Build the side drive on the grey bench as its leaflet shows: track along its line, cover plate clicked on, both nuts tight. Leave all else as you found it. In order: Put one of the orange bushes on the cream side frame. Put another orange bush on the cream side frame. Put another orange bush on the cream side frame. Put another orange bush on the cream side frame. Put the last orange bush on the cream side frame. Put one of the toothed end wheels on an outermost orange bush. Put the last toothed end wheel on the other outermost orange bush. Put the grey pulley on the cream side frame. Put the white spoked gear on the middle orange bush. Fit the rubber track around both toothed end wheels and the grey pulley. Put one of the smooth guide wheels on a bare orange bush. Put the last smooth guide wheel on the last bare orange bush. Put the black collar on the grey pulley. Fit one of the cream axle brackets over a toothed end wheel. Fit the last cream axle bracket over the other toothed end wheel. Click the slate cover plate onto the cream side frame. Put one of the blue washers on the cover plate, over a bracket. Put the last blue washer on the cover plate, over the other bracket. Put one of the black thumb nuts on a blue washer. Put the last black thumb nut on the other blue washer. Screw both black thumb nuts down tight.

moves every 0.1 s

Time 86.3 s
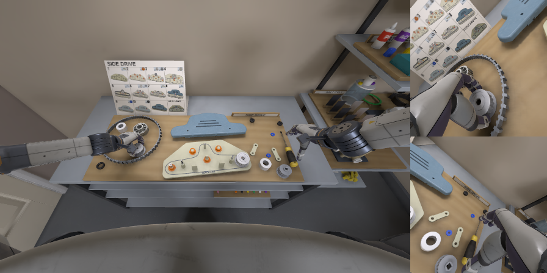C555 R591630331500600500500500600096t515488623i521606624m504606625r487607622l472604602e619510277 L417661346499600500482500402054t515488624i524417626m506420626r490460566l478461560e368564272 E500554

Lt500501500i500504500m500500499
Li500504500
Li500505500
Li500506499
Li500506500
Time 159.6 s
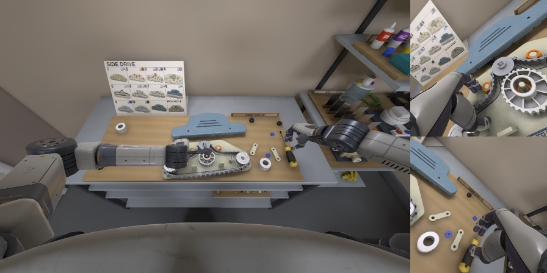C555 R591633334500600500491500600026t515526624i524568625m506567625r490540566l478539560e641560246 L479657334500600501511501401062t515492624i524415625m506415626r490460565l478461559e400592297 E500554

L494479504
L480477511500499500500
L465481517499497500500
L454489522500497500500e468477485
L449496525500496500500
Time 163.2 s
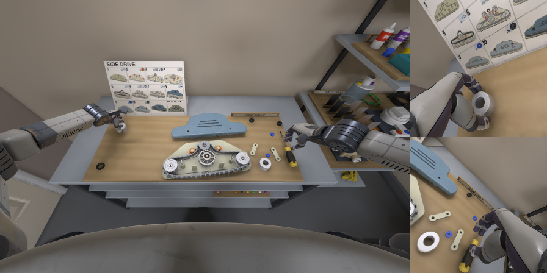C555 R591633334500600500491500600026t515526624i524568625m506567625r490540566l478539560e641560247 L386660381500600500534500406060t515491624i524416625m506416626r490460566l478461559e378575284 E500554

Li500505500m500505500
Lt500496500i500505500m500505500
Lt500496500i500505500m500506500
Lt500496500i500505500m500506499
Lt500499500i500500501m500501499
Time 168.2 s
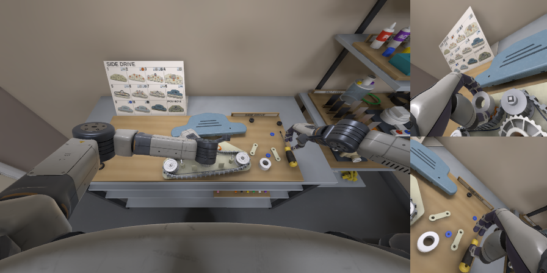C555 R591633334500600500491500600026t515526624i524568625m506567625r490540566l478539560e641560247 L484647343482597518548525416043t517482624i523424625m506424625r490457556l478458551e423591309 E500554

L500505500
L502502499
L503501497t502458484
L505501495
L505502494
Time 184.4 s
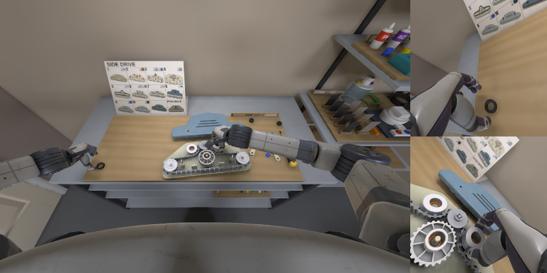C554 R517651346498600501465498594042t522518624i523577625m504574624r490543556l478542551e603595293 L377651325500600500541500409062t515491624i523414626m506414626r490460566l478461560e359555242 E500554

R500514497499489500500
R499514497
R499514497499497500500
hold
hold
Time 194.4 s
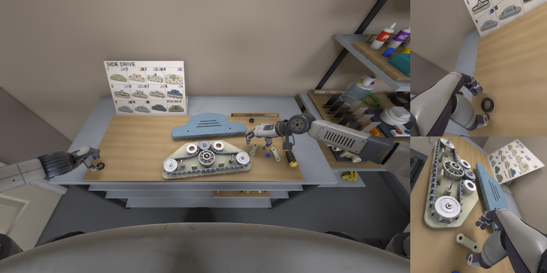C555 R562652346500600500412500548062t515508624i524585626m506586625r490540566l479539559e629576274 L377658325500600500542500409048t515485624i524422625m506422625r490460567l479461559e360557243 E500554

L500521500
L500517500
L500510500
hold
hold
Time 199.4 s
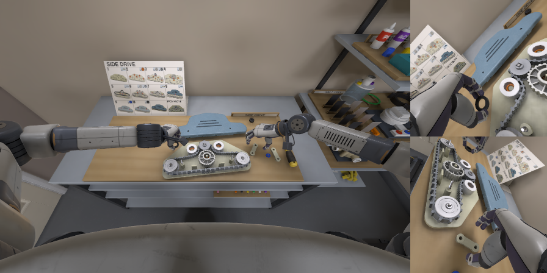C555 R562652346500600500412500548062t515508624i524585626m506586625r490540566l479539559e629576274 L470642342499600500478500403029t515477624i524433625m506432625r490457556l478459551e385572294 E500554

L555492511500512499500
L553492511500511500500e539500531
L551492510500511500500e538498528
L546493508500509500500e535498523
L535495506501507499500e527499516
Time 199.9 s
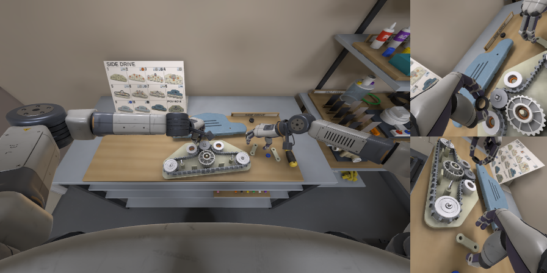C555 R562652346500600500412500548062t515508624i524585626m506586625r490540566l479539559e629576274 L495639347499600500461500408029t515477624i524433625m506432625r490457556l478459551e403573308 E500554

L524496504501505499500e520498511
L512498502500503500500e509500505
hold
hold
hold
hold
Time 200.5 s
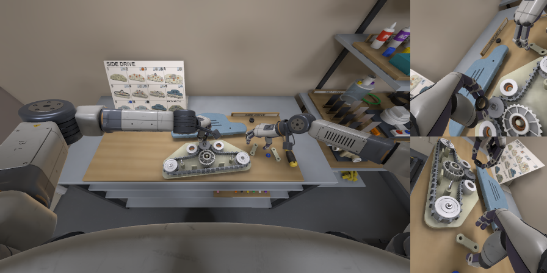C555 R562652346500600500412500548062t515508624i524585626m506586625r490540566l479539559e629576274 L499638348500600500457500410029t515477624i524433625m506432625r490457556l478459551e408572311 E500554

hold
L501508498501500500500
L503515496
L504520495501500500500
L504519496
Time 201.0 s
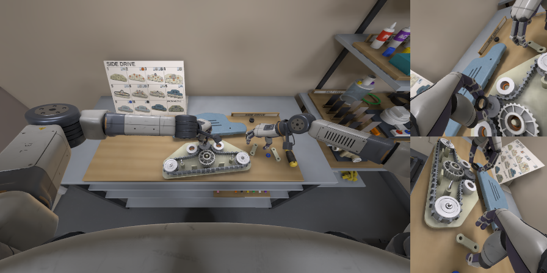C555 R562652346500600500412500548062t515508624i524585626m506586625r490540566l479539559e629576274 L500642346500600501457501410029t515477624i524433625m506432625r490457556l478459551e409576310 E500554

L502517498501500501500
L501514499
L500511500
L500510500
hold
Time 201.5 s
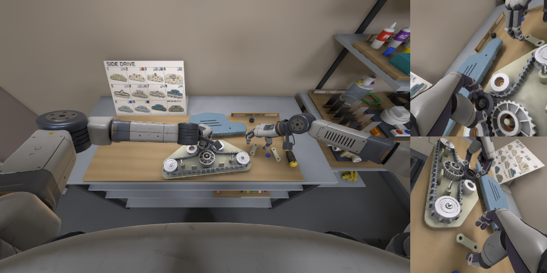C555 R562652346500600500412500548062t515508624i524585626m506586625r490540566l479539559e629576274 L501649346499600502457501410029t515477624i524433625m506432625r490457556l478459551e410580309 E500554

L500502500
hold
hold
R500498502500499500500t500505500i500496500m500495500 Lt501490498i499505499m500505499
R501497504t500512500i500488500m500488500 Lt500496500i500502500m500502500
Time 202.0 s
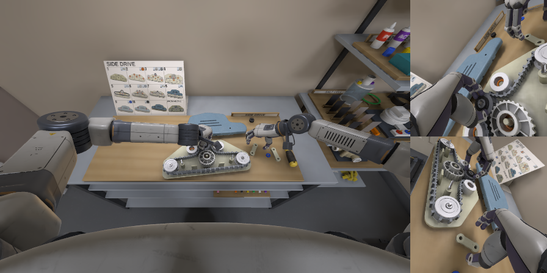C555 R562652346500600500412500548060t515509624i524585626m506585625r490540566l479539559e629576274 L501650346499600502457501410029t515477624i524433625m506432625r490457556l478459551e411580309 E500554

R501497504500499500500t500512500m500488500 Lt500501500i500499500m500499500
Rt500504500i500498500m500498500 L500499500t500503500i500497500m500497500
Rt501517497i499493499m500493498r500500498l500500498 L499491500t500505500i500495500m500495500e499492502
Rt500502500i500497500m500497500r500500499l500499500 L497482500500499500500t500509500i500489500m500490500r500502503l501502502e495488502
R500500499t501516497i499488498m500489498r500500498l500500499 L484475501500497500500t500505500i500491500m500492500r500502506l500502505e484483498
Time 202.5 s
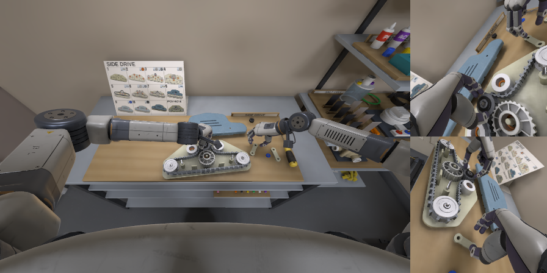C555 R563651347500600500412500547029t516527623i523572625m506572624r490540565l479539558e629576275 L500647346499600502458501409041t515483624i524427626m507426626r490458557l478459551e410578310 E500554

Rt499494501i500501500m500501501r500500501l500500501 L470474501500495500500r500500505e473482492
Ri500502500 L455481502500493499500m500499500r500500503e463483484
L447491501499492499500r500500502l500499503
L443496501499491500500r500500502
L443497502499491500500r500500502l501500502
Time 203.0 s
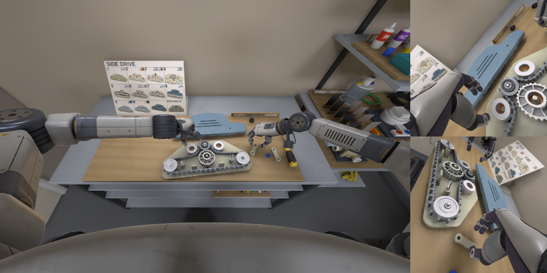C555 R563651347500600500412500547035t515522624i523572625m506572625r490540566l478539559e629575275 L479639347499600501469501405049t515485624i524421626m507421626r490459563l478460557e393571301 E500554

L444497502500491500500r500500502l501500501e463489469
L444497502500492500500r500500502l501500501e466487468
L443497502500491500500l500500501e468488466
L443497502499491500500r500501501e471487466
L443497501499491500500r500501501l500501501
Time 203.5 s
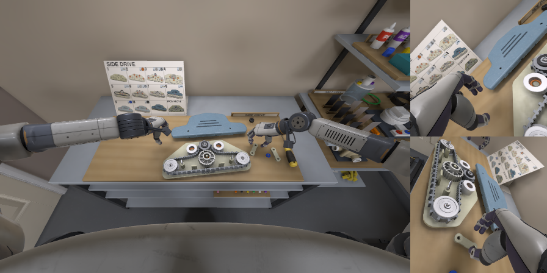C555 R563651347500600500412500547036t515521624i523572625m506572625r490540566l478539559e629575275 L450637348500600501484501401049t515485624i524421626m507421626r490459565l478460559e375565285 E500554

L443497502500491500500
L444497502500491500500
L443497502499491500500
L446497502499492500500
L451497502500492500500
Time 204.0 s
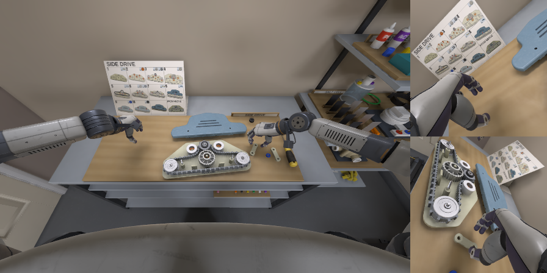C555 R563651347500600500412500547036t515521624i523572625m506572625r490540566l478539559e629575275 L422636348500600500499500400049t515485624i524421626m507421626r490460566l478461560e366561268 E500554

L463498501500494500500
L475499500500496500500
L487499500
hold
hold
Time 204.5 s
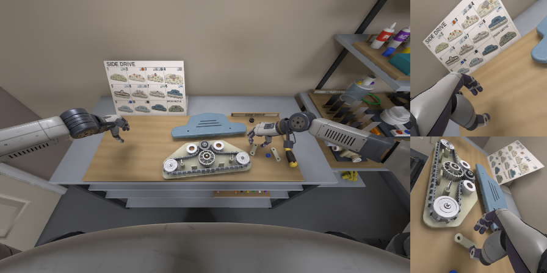C555 R563651347500600500412500547036t515521624i523572625m506572625r490540566l478539559e629575275 L410635349500600500505500400049t515485624i524421626m507421626r490460566l478461560e363559262 E500554

hold
hold
R500509500
R500518500e497504503
R500524499
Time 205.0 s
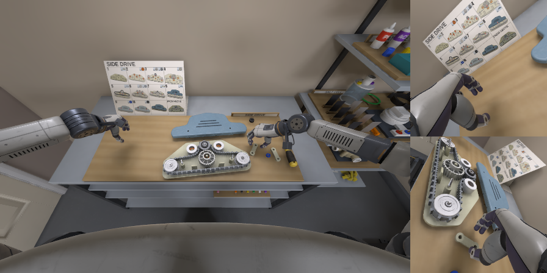C555 R563654347500600500412500547036t515521624i523572625m506572625r490540566l478539559e628577275 L411635349500600500505500400049t515485624i524421626m507421626r490460566l478461560e363559262 E500554

R500523500
R500521499
R500517500
R501509500
hold
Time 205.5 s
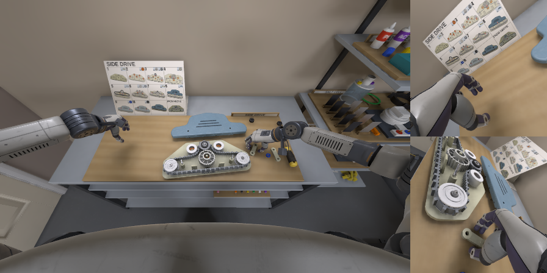C555 R563663346500600500412500547036t515521624i523572625m506572625r490540566l478539559e626580276 L411635349500600500505500400049t515485624i524421626m507421626r490460566l478461560e363559262 E500554

R500500500
hold
hold
Rt500505500i500496500m500495500
hold
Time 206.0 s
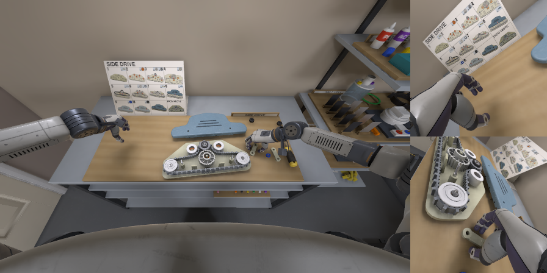C555 R563663346500600500412500547034t515522624i523571625m506572625r490540566l478539559e626580276 L411635349500600500505500400049t515485624i524421626m507421626r490460566l478461560e363559262 E500554

Rt500505500i500496500m500495500
Rt500504500i500496500m500495500
Rt500504500i500496500m500495500
Ri500496500m500495500
Rt500504500i500496500m500495500
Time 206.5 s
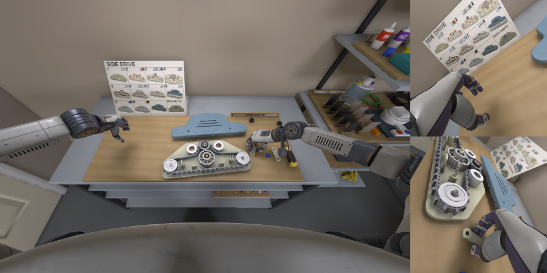C555 R563663346500600500412500547020t515529624i523564625m506563625r490540566l478539559e626580276 L411635349500600500505500400049t515485624i524421626m507421626r490460566l478461560e363559262 E500554

Rt500504500i500496500m500495500
Rt500499500i500496500m500499500
Rt500502499i500499500m500498499
Rt501509498i500498499m500496498r500500499l501500499
Rt502515496i499496498m500494497r500500497l501500497
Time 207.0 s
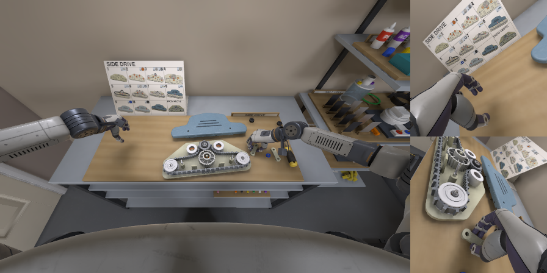C555 R563663346500600500412500547017t515529624i524562625m506561625r490540566l479539559e626580276 L411635349500600500505500400049t515485624i524421626m507421626r490460566l478461560e363559262 E500554

Rt501516496i499495498m500493497
Ri499494498r500500497
Rr500500497l501500498
Rt501514496m499492497l501501498
Rr500500497l500501498
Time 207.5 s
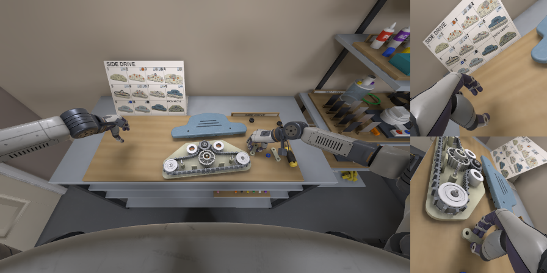C555 R563663346500600500412500547015t515531624i524562625m507561625r490540561l479540555e626580276 L411635349500600500505500400049t515485624i524421626m507421626r490460566l478461560e363559262 E500554

Rr500501497l500500498
hold
Rr500501498l500501498
hold
R500499500
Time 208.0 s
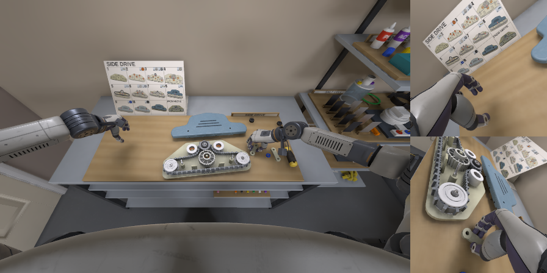C555 R563663346500600500412500547015t515531624i524562625m506561625r490541558l478541552e626580276 L411635349500600500505500400049t515485624i524421626m507421626r490460566l478461560e363559262 E500554

R500491500r500501498l500501499
R500479500
R498464500500501500500
R493452498500502500500r499502499
R482450496500505500500
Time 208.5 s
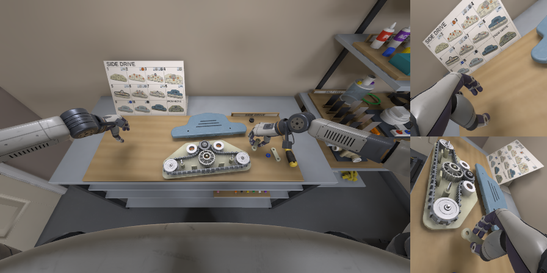C555 R561648346500600500413500549015t515531624i524562625m506561625r490543556l478542551e629575275 L411635349500600500505500400049t515485624i524421626m507421626r490460566l478461560e363559262 E500554

R469453493500509500500e503482504
R456467490500513500500
R448481487499515500500
R442493486499517500500
R442497487500518500500
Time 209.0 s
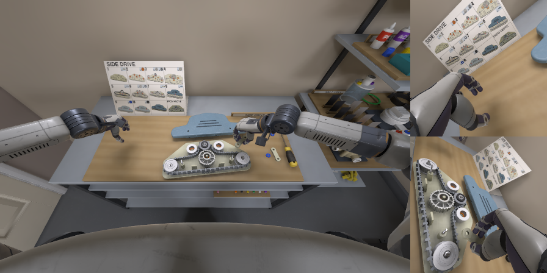C555 R537636340501600500427501568015t515531624i524562625m506561625r490543556l478542551e626573281 L411635349500600500505500400049t515485624i524421626m507421626r490460566l478461560e363559262 E500554

R441499487500518501500
R441499487500518501500
R440500486500518500500
R441500486501518500500e446529532
R441500486501518500500
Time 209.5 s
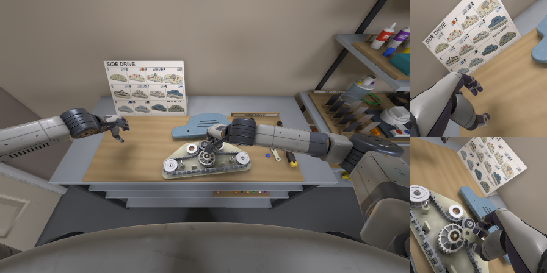C555 R508636334500600500451500587015t515531624i524562625m506561625r490543556l478542551e605588296 L411635349500600500505500400049t515485624i524421626m507421626r490460566l478461560e363559262 E500554

R441500486500518500500
R441500486500518500500 L500500500
R442500487500517500500e427519516
R443501486500517500500e427514511 Le500497502
R448501488500515500500
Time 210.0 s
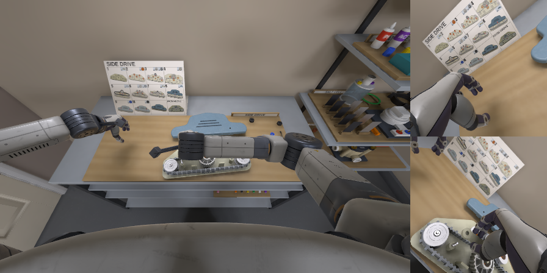C555 R479636327500600500479500598015t515531624i524562625m506561625r490543556l478542551e571599305 L411635349500600500505500400049t515485624i524421626m507421626r490460566l478461560e363559262 E500554

R460504490500512500500
R473506493500508500500
R487505497
R496502499
hold
